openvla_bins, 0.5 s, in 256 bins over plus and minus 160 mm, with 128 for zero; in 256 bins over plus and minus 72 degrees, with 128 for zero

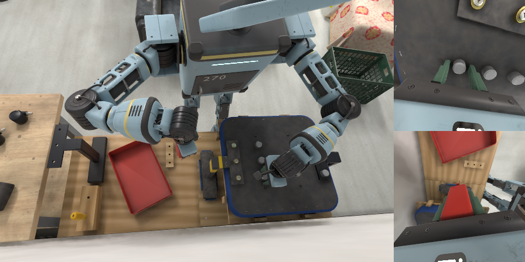R -50 62 753, -8 40 92, -38 -86 34, 42. L 281 188 877, -8 40 91, -6 -92 39, 44. Base. Camera 1836, 7 -40 -91

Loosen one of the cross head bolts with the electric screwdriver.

213 97 123 129 124 121 74 141 104 103 128 128 128 102 128 128 128
